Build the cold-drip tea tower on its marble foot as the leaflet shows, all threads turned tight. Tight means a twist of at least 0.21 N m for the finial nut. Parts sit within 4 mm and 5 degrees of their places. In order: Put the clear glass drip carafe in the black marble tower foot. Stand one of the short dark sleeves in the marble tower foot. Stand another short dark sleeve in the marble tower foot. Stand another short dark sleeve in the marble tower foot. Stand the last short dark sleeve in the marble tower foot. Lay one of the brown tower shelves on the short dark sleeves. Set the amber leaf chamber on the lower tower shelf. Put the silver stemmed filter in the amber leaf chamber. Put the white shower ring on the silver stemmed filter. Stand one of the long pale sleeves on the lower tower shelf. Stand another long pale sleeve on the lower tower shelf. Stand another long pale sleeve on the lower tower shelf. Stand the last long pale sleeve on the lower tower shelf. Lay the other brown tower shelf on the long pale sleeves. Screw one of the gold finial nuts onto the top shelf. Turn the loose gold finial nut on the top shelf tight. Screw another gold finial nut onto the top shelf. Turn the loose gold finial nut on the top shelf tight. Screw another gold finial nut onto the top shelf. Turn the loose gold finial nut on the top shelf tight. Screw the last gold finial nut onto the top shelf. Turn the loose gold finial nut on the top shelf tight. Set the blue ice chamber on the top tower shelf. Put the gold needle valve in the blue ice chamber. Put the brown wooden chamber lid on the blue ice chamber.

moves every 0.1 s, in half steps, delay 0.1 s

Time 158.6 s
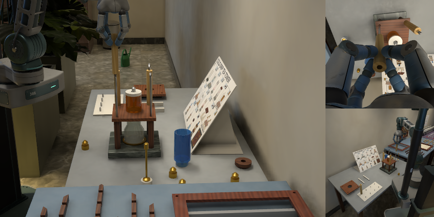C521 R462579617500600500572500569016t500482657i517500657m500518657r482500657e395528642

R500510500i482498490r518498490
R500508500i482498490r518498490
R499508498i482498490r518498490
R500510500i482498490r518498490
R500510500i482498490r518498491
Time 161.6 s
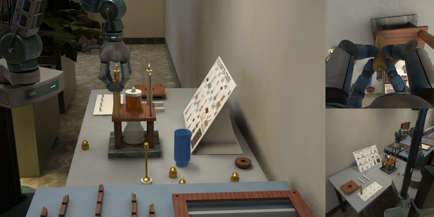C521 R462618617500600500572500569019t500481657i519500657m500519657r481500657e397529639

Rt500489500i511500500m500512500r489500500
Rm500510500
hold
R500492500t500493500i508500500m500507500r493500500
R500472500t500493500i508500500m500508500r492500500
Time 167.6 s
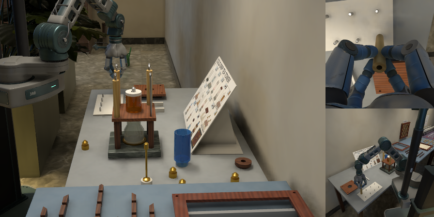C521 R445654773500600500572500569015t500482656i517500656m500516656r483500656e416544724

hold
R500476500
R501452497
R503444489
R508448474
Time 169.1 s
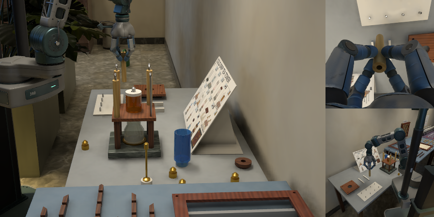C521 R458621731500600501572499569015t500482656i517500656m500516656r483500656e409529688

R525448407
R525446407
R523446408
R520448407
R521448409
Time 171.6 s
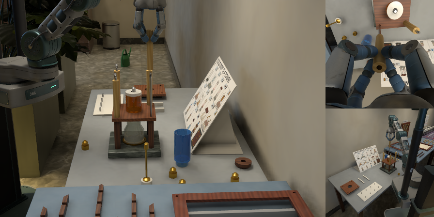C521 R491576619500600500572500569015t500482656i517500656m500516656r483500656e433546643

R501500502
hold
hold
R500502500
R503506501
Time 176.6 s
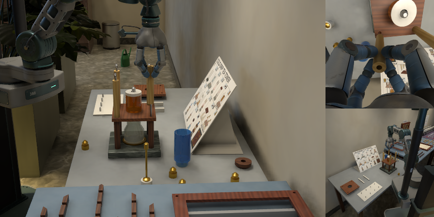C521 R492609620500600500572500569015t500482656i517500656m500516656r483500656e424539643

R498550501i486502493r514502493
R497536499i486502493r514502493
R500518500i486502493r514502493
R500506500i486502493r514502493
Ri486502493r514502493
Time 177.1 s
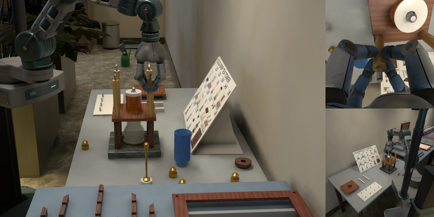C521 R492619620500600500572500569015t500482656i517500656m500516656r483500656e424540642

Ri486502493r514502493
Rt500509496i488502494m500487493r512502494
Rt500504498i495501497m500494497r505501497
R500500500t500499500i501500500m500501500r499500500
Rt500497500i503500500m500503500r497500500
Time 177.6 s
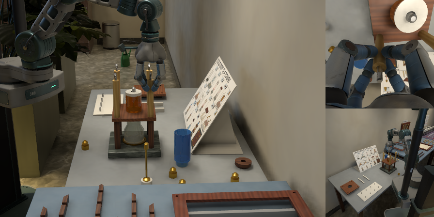C521 R492619620500600500572500569016t500482656i518500656m500517656r483500656e424540642

Rt500495500i505500500m500504500r495500500
Rt500490501i510500501m500511501r489500501
R500498500t500491501i510500501m500511501
R500486500i507500501
R500468500
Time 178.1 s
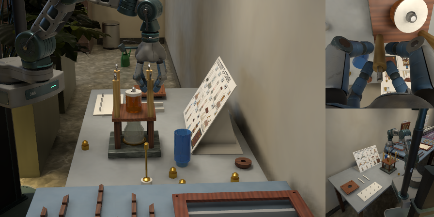C521 R492618620500600500572500569039t500471657i529500657m500528657r471500657e424540642

R500456500
R500454500
R500460500
R500470500
R500482500
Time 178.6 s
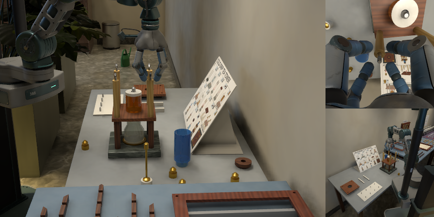C521 R492607620500600500572500569041t500470657i529500657m500530657r470500657e423539643

hold
hold
hold
R501494522t500489500i511500500m500510500r489500500
R502490547t500478500i523500500m500522500r477500500
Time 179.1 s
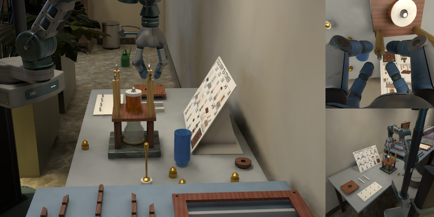C521 R492606620500600500573500569041t500470657i530500657m500530657r470500657e423539643

R505496576t500468500i533500500m500533500r467500500
R506508594t500464500i538500500m500538500r462500500
R506518603t500464500i540500500m500540500r461500500
R506522605t500465497i536500497m500537497r464500497
R506526605t500471494i533500493m500533493r467500493
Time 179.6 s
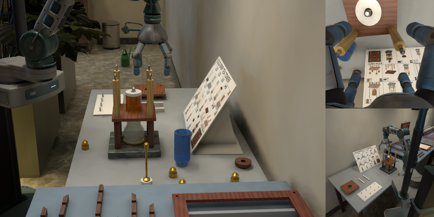C521 R493608643500600500573500569138t500421658i578500658m500578658r422500658e422535653

R504530606t500481493i521500493m500521493r479500493
R503532605500504500500
R502534603500510500500
R503538600501512502500
R503540600503514501500
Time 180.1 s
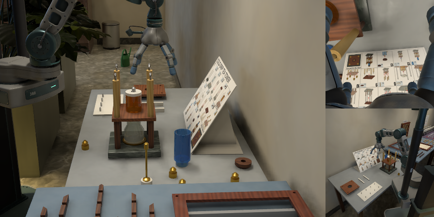C521 R494617671500600499576500565161t500396651i604500651m500604651r396500651e423534665

R503542600502516499500
R498544600500516500500
R499546598500514500500
R498548596500514500500
R498548596502514499500
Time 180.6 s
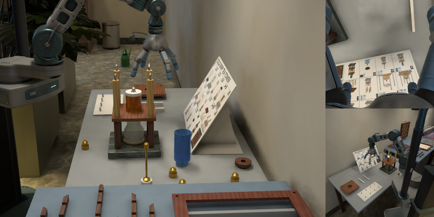C521 R494629697499600500584501554161t500396651i604500651m500604651r396500651e429537679

R496548597502516499500
R495550595502516499500
R495552595499514498500
R492552595499514498500
R492550597502514499500
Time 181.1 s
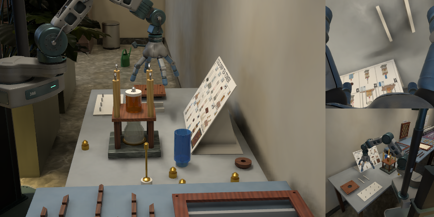C521 R493644726500600499592501539161t500396651i604500651m500604651r396500651e435544699

R491548596502516499500
R490548594502516499500
R486546596502514499500
R487544598502514499500
R487540600500516500500
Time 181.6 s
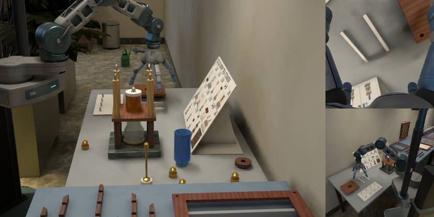C521 R489656751500600500597500526161t500396651i604500651m500604651r396500651e439554717

R485536601500516500500
R483530602501516497500
R483524598501516497500
R484520588502514499500
R489518576502510499500
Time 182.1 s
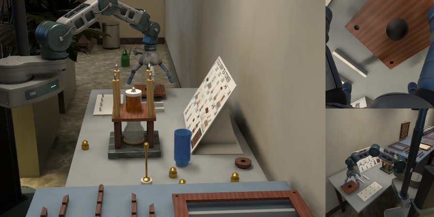C521 R485664776500600499599500512161t500396651i604500651m500604651r396500651e438564732

R493518552502506499500
R495518535502504499500
hold
R500504504
hold
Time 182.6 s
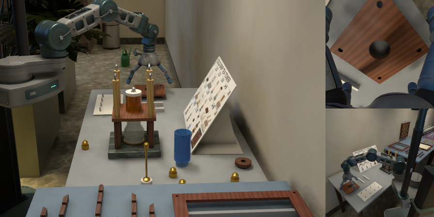C521 R484667786500600500600500507161t500396651i604500651m500604651r396500651e436572741

R500500500
R500502500t500504503i494500504m500494504r506500504
R500514500t500510506i488500506m500488506r512500506
R500528500t500510506i488500506m500487506r512500506
R499536498t500510504i489500503m500488503r511500503
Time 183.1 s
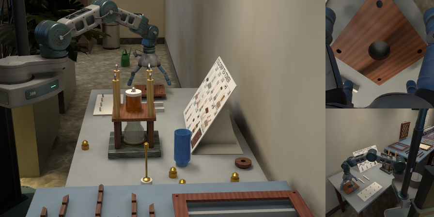C521 R484671786500600500600500507161t500404656i595500656m500595656r405500656e437574741

R499538498t500510502i492500502m500492502r508500502
R500532500t500507501i494500501m500494501r506500501
R500526500t500505500i495500500m500495500r505500500
R500514500t500499500i499500500m500500499r505500500
Rt500506502i492500503m500492503r509500503
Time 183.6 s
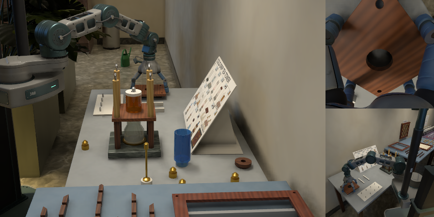C521 R484678786500600500600500507157t500412657i588500657m500588657r412500657e438578742

Rt500514504i481500505m500481505r519500505
Rt500520504i471500505m500472505r527500505
Rr527500505
Rr527500505
hold
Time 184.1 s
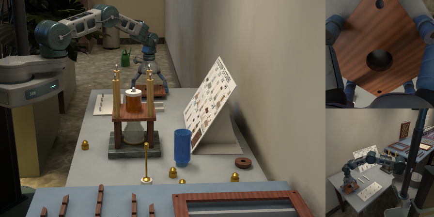C521 R484678786500600500600500507153t500414658i586500658m500586658r414500658e438578742

hold
hold
R500480500
R501456497
R503434482500500500500
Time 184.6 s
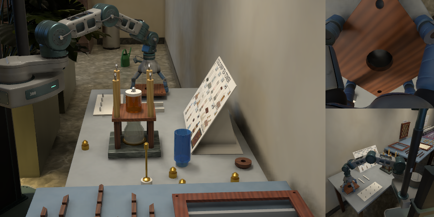C521 R484675786500600500600500507153t500414658i586500658m500586658r414500658e437577742

R506426462
R510422446
R508420435
R505420425
R501422423
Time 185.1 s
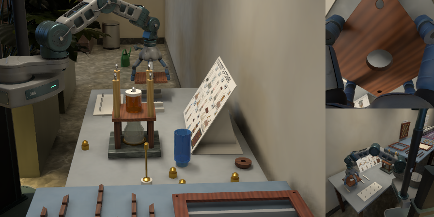C521 R486656774501600500600499507153t500414658i586500658m500586658r414500658e436561733

R499426422e486444432
R498428420
R496430417
R493432416
R491434417
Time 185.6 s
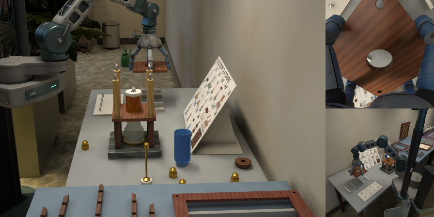C521 R485637753501600501600499507153t500414658i586500658m500586658r414500658e432545715

R491436413
R492438410
R492442410
R489444409
R488446408
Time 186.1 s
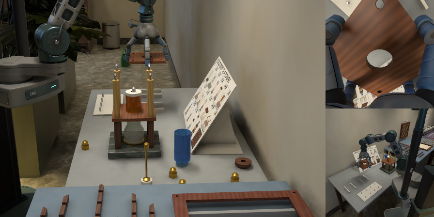C521 R483621729500600501600499507153t500414658i586500658m500586658r414500658e424535697

R487450406
R488454403i474499504r527499504
R489458402
R489460402
R488462400
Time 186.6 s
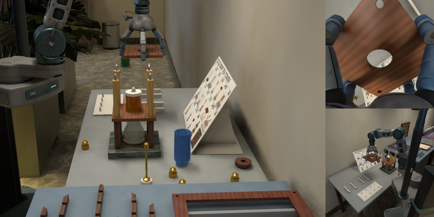C521 R480607701500600501600500508153t500414658i586500658m500586658r414500658e412528679

R488466400
R490472399i474499504r527499504
R491474397i474499504r527499504
R491478397i474499504r527499504
R491482397i474499504r527499504
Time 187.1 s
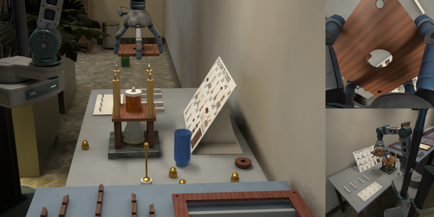C521 R478600676500600500600500508153t500414658i586500658m500586658r414500658e407527669

R493488396i474499504r527499504
R494492395i474499504r527499504
R494496395i474499504r527499504
R495502399i474499504r527499504
R495508412i474499504r527499504
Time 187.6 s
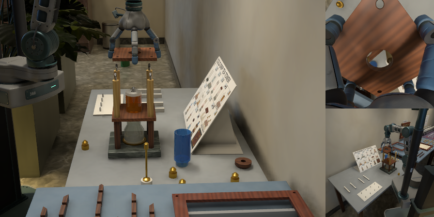C521 R476598646500600501600500508153t500414658i586500658m500586658r414500658e405527656

R497514428i474499504r527499504
R500518449i474498504r527498504
R500518468i474498505r527498505
R501510486i474498505r527498505
R501502497i474498504r527498504
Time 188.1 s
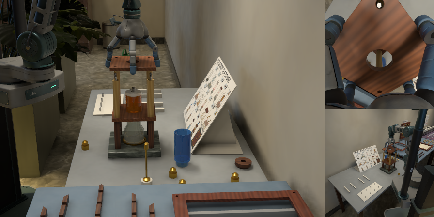C521 R475603633500600500600500507153t500414658i586500658m500586658r414500658e406528652

Ri474498504r527498504
Ri474498504r527498504
R500500500i474498504r527498504
R500502500i474498504r527498504
R500504500i474498504r527498504
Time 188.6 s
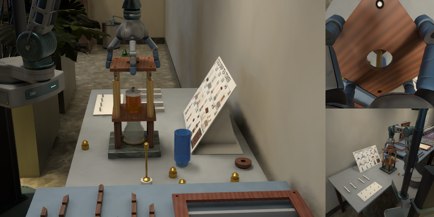C521 R476603633500600500600500507153t500414658i586500658m500586658r414500658e406528651

R498506501i474498504r527498504
R498508501i474498504r527498504
R500510500i474498504r527498504
R500510500i474498504r527498504
R500510500i474498504r527498504
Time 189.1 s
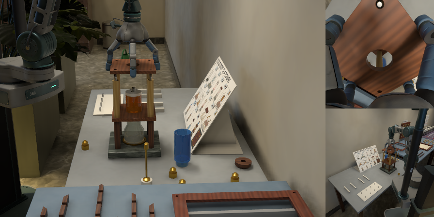C521 R476605634500600500600500507153t500414658i586500658m500586658r414500658e407529651

R500508500i474498504r527498504
R499508498i474498504r527498504
R499508498i474498504r527498504
R500508500i474498504r527498504
R498508501i474498504r527498504
